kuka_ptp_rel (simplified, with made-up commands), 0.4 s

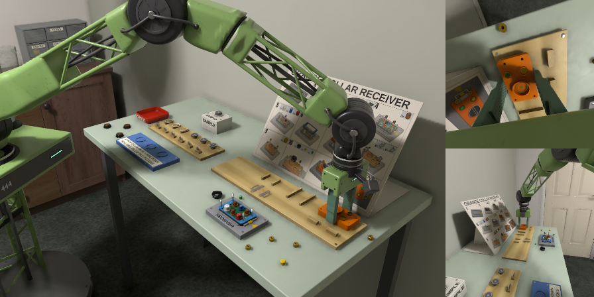R joints -4 58 66 0 56 -144, 1076 70 838, 0 0 -100, -53 -85 0, 51. Torso joints 589. Camera 1069 -729 1410, -30 84 -46, 94 33 -1

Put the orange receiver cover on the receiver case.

PTP_REL {A1 0.00, A2 -0.02, A3 0.07, A4 0.00, A5 -0.06, A6 0.09}
GRIP(41.5)
